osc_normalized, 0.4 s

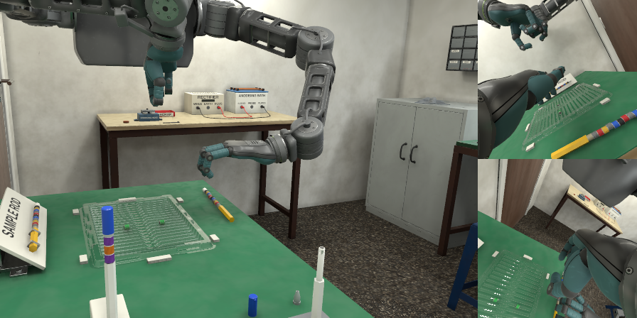R 443 -42 235, 1 -1 -100, -99 12 -1, 16, tips 17 25 106, 17 69 108, 6 44 75, -10 40 66. L 476 79 74, -16 -55 -82, 9 82 -57, 0, tips 64 -96 80, 23 -81 105, 5 -84 111, -13 -79 106. Base. Camera 1255 -224 328, -88 40 -23, 41 91 3

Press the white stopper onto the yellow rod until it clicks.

[0.000, 0.000, 0.000, 0.000, 0.000, 0.000, 0.66, 0.000, 0.000, 0.000, 0.000, 0.000, 0.000, 0.000, 0.000, 0.000, 0.000, 0.000, 0.000, 0.000, 0.012, 0.027, 0.000, 0.000, 0.000, 1.00, 0.000, 0.000, 0.000, 0.000, 0.000, 0.000, 0.000, 0.000, 0.000, 0.000, 0.000, 0.000, 0.000, 0.000, 0.000]
